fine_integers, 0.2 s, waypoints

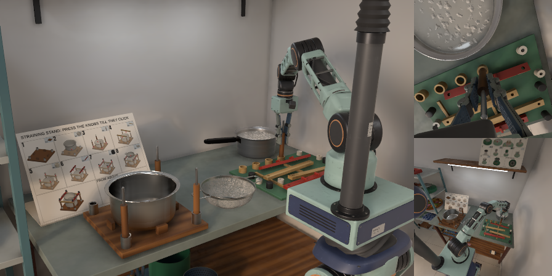R 601 -318 961, 0 0 -100, -14 -99 0, 19. Base. Camera -655 961 1551, 77 -55 -32, -58 -82 1
60094,-31753,96121,31315,-2268,-12,1872,0,0,0

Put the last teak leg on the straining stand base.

60090,-31761,96135,31312,-2265,-6,0,1,1,0
